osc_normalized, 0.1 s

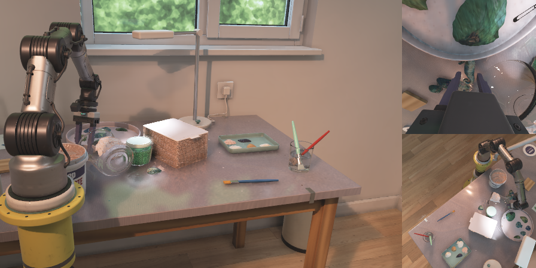R 394 278 33, -25 -5 -97, 19 -98 0, 38. Camera -459 -617 541, 83 43 -34, 47 -88 4

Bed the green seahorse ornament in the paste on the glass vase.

[0.007, 0.002, -0.037, 0.001, 0.001, 0.012, 0.05]
